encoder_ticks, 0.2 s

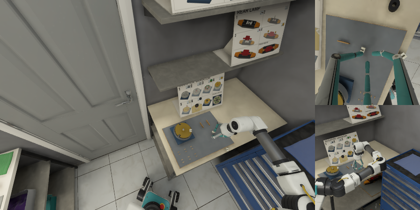R joints 112 52 -103 85 -83 77 5, 666 -244 55, 18 9 -98, -87 -44 -21, 32, tips 0 -22 200, 19 12 200, -19 11 200. Torso joints 229. Base. Camera 183 20 921, 53 23 -82, 39 -92 -1
3324,2636,881,3011,1103,2921,2106,32,0,-22,200,19,12,200,-19,11,200,229,0,0,2048

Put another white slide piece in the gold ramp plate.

3329,2634,883,3008,1106,2927,2104,32,0,-23,200,20,12,200,-19,11,200,229,0,0,2048
